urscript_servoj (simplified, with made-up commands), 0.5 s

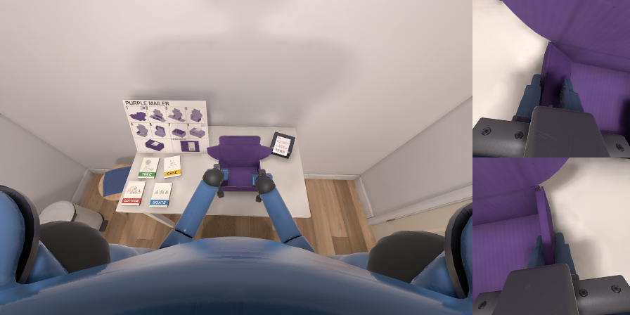R joints -20 -7 89 -16 -46 26, 500 -108 830, 61 2 -79, 3 -100 0, 13. L joints -21 -6 96 -11 -59 27, 496 92 866, 55 -3 -84, 2 -100 6, 30. Torso joints 790. Base. Camera 97 1 1699, 50 1 -86, 3 -100 0
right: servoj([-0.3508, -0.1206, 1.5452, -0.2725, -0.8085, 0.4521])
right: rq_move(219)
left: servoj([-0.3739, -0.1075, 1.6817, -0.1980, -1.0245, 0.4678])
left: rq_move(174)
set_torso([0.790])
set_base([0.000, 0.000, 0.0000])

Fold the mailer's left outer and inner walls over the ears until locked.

right: servoj([-0.3514, -0.1163, 1.5420, -0.2696, -0.8120, 0.4501])
right: rq_move(231)
left: servoj([-0.4543, -0.1060, 1.5576, -0.4751, -0.9351, 0.6194])
left: rq_move(218)
set_base([0.000, 0.000, 0.0002])
